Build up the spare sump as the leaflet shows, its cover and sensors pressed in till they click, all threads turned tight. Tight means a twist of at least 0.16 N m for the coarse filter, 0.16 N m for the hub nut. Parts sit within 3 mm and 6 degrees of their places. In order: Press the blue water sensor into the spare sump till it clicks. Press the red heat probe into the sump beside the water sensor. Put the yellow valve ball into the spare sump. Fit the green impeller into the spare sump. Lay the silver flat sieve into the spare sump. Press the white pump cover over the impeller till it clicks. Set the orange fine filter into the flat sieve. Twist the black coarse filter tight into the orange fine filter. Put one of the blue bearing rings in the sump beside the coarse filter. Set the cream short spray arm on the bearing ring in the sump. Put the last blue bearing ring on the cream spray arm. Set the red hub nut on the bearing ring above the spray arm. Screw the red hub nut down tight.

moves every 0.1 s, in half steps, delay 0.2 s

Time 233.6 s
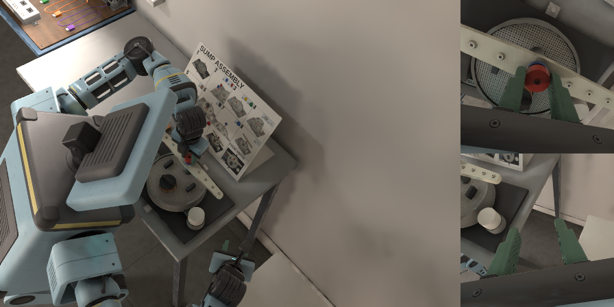C557 R543807370519565574597500476043e486794272 L507820448500600500568500427029e467775513

L500500502502610500500e502512502
L500500502502612502500
L500500502502612502500
L500500502502612500500
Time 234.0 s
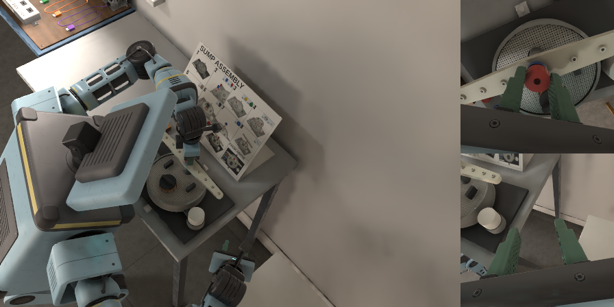C557 R543807370519565574597500476043e486794272 L507820448500600500483500401029e468778513

L500500502502612500500
L500500502502612500500
L500500502502612500500
L500500502502612500500e502502500
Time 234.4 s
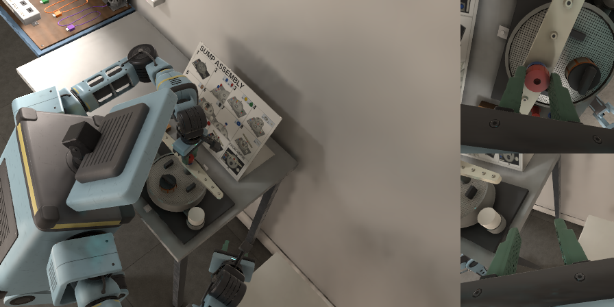C557 R543807370519565574597500476043e486794272 L507820448500600499422499438029e469782512

L500500502502612500500e496484500
L500500502502612500500
L500500502502612500500
L500500502502614500500e502506500
